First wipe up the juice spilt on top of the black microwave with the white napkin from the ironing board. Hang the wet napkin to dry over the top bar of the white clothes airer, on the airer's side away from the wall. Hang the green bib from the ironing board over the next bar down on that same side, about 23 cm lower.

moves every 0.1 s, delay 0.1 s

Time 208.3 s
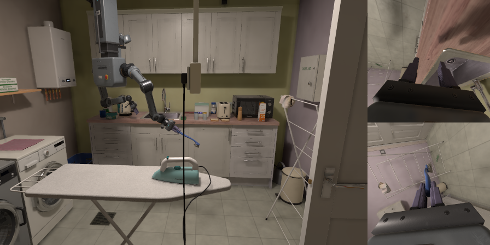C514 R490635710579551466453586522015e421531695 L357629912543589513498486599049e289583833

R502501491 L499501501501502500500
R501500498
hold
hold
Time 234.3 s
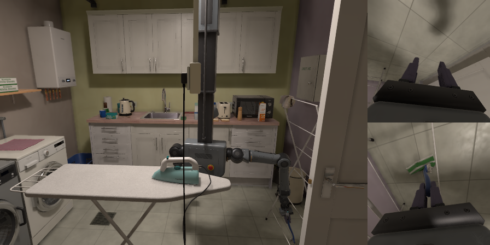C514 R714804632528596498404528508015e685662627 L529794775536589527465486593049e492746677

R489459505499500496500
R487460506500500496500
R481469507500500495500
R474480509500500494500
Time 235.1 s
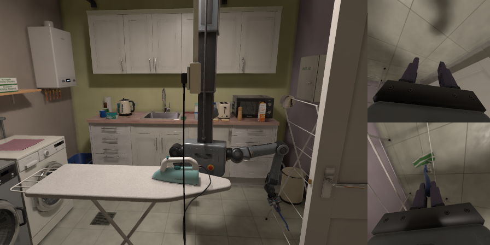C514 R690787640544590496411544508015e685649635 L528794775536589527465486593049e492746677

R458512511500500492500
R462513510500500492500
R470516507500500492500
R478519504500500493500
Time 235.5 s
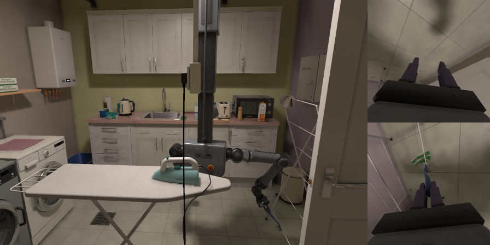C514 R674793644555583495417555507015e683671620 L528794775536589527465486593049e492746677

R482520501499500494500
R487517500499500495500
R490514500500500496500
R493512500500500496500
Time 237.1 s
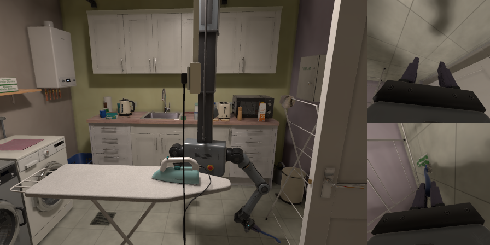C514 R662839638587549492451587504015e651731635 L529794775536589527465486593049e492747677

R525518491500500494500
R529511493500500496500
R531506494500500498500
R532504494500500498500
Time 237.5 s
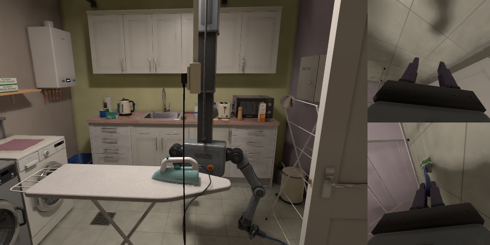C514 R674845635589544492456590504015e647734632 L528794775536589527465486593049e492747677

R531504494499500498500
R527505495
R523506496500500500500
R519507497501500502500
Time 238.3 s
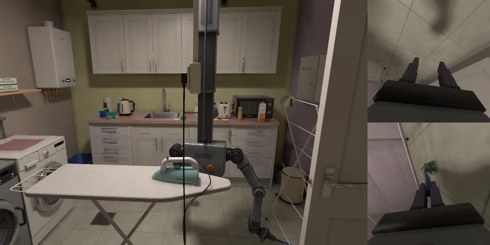C514 R692849631589546492455589504015e645734630 L529794775536589527465486593049e492747677

hold
hold
hold
R496502501
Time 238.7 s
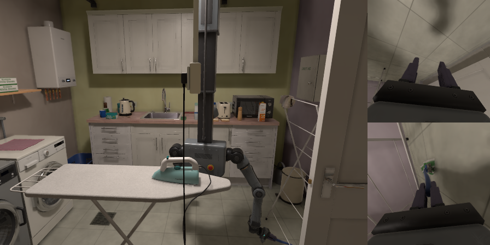C514 R692849631589546492455589504015e645734630 L528794775536589527465486593049e492747677

R492501501501500505500
R487499502501500506500
R482497502500500507500
R478496503500500507500
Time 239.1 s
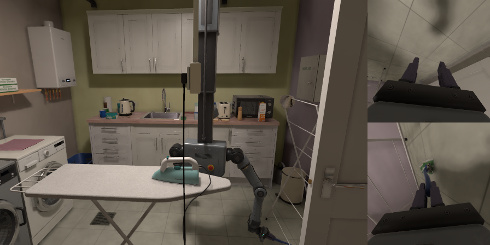C514 R688848632587549492451587504015e649732629 L529794775536589527465486593049e492747677

R476496504501500507500
R476496504501501507500
R476495504500501507500
R475494506500501507500
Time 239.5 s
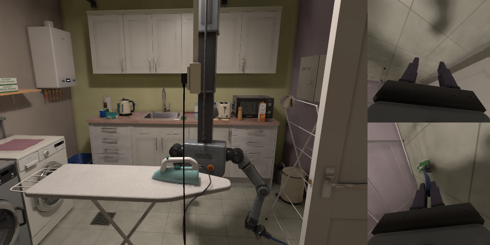C514 R679845634584554492446584505015e653729629 L529794775536589527465486593049e492747677

R475494508501502507500
R475493510501502508500
R475492512501502508500
R475492513501503508500
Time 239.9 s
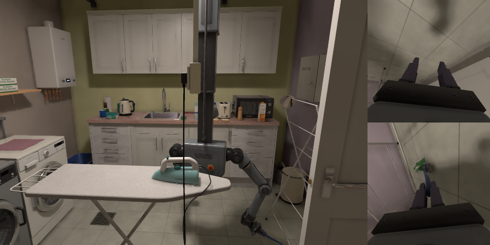C514 R669841638578561490439579508015e657725628 L528794775536589527465486593049e492747677

R475492513501504508500
R475492513501503508500
R475492514501503507500
R476492515501504507500
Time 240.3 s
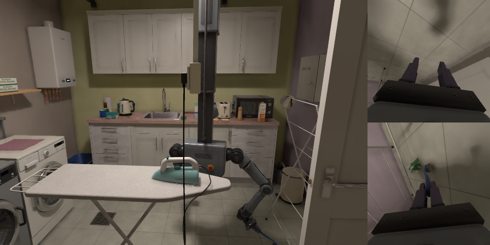C514 R658838644572568487433573512015e659724626 L529794775536589527465486593049e492747677

R478492516501505507500
R480492518502505507500
R480492518502505507500
R480492518502505507500
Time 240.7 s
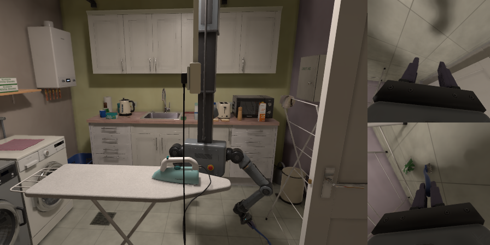C514 R649834652563576483427565519015e657724621 L528794775536589527465486593049e492747677

R480492518502505506500
R480492517501505506500
R483493515501505505500
R488495511501503503500
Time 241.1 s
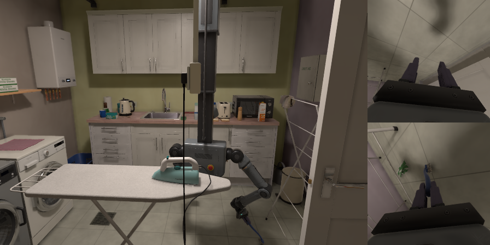C514 R641831659554582480423558527015e652726616 L528794775536589527465486593049e492747677

R493496507501502502500
R497498503
hold
hold
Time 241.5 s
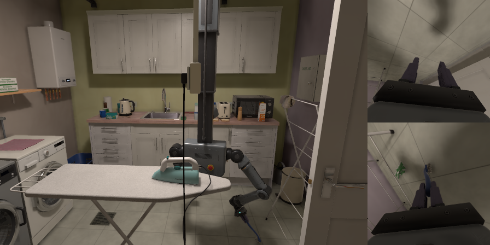C514 R639830661552583480422556528015e651727615 L528794775536589527465486593049e492747677

hold
R501500497499498498500
R503500492499496495500
R507500485499493492500
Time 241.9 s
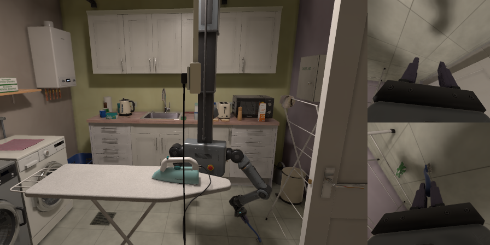C514 R639830659556581481423559526015e653726618 L528794775536589527465486593049e492747677

R511500479498490490500
R513500476497489488500
R514502474497489487500
R518507475497490487500
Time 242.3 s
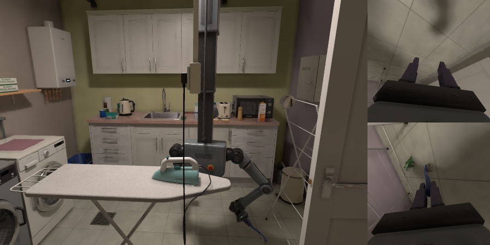C514 R645830650572569489432572512015e659724632 L529794775536589527465486593049e492747677

R524511477497493487500
R530517479498497487500
R535521482499499488500
R537520484499499489500
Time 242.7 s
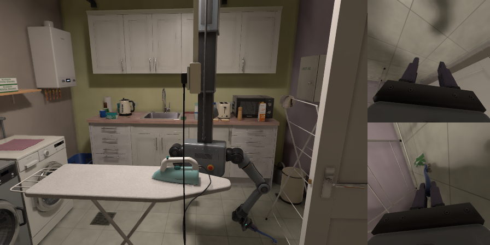C514 R658837640584553492447585505015e654729636 L528794775536589527465486593049e492747677

R536517487499500491500
R533513491499500494500
R531508494499500496500
R531506496
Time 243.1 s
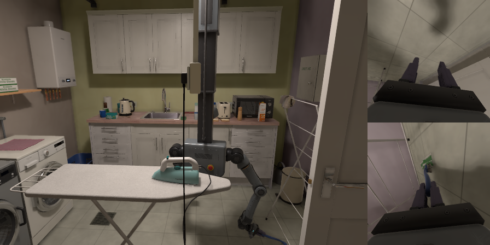C514 R673843636590544492456590504015e648733634 L528794775536589527465486593049e492747677

R531505496500500498500
R530505496
R527505496
R522505497500500503500
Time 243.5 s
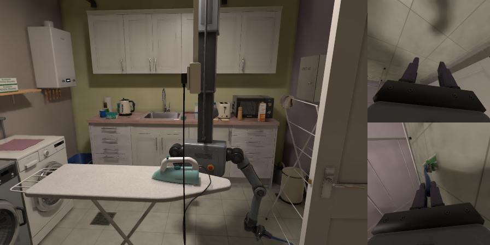C514 R686846634590542492458591504015e648733633 L528794775536589527465486593049e492747677

R518505498500500506500
R512501498500500507500
R505497499501500508500
R499494500501500509500
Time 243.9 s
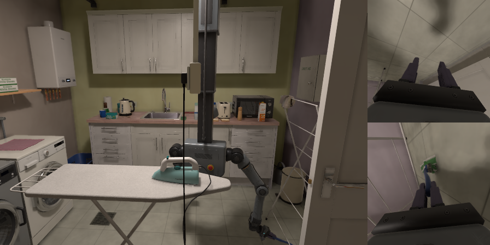C514 R692846633586551492449586504015e654729631 L528794775536589527465486593049e492747677

R494493501501500510500e523479498
R491493500501500510500
R490492501500500511500
R490491501500500512500
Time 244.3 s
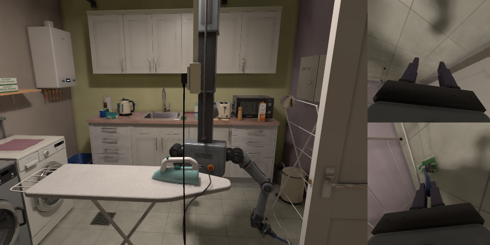C514 R690842633580560493441580505015e662720629 L529794775536589527465486593049e492746677

R491490501501501513500
R492490501501501514500
R492490501501500515500
R492490501501500515500
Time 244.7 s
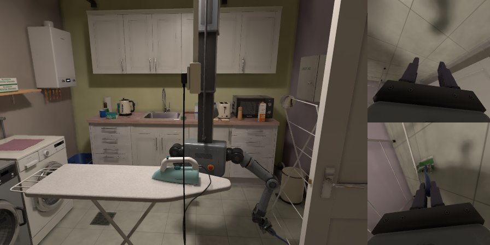C514 R688836633570571493429570506015e670710626 L529794775536589527465486593049e492746677

R491489502501500515500
R489489503501500515500
R487489504502500515500
R485490504501500515500
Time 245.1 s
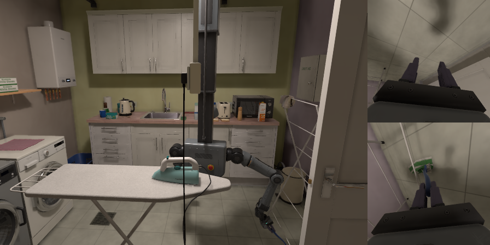C514 R686830634555583495417555508015e677698623 L529794775536589527465486593049e492746677

R484492505501500514500
R486494504501500511500
R490497503501500508500
R494499502
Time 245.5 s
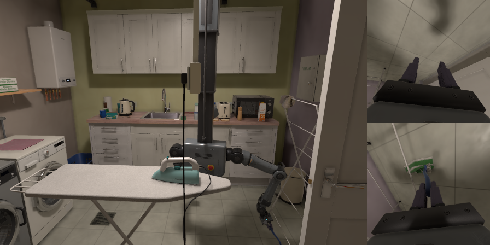C514 R681827636543590496410543508015e679691623 L529794775536589527465486593049e492746677

R496501501500500503500
hold
hold
R496502501
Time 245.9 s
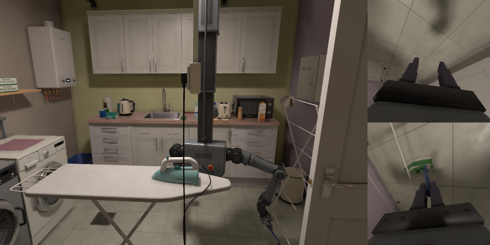C514 R681827636542591496410542508015e679690623 L529794775536589527465486593049e492746677

R493501502501501503500
R488501505501502504500
R484500507500502504500
R481500509500502505500
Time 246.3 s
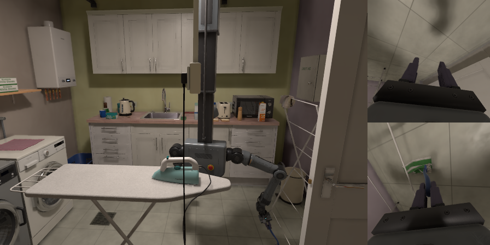C514 R677826638540591495409540510015e679691623 L529794775536589527465486593049e492746677

R482500509501503505500
R481500510501503505500
R481500511501503505500
R480501512501504504500
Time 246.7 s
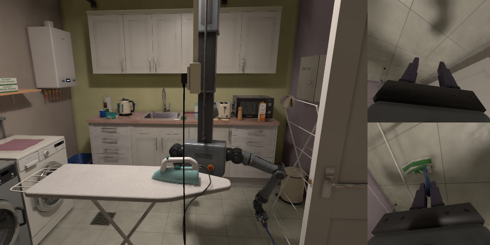C514 R670825642536593494408536515015e679691624 L529794775536589527465486593049e492746677

R481501512501504504500
R481501513501504504500
R480501513501504504500e499506507
R480501513501504504500
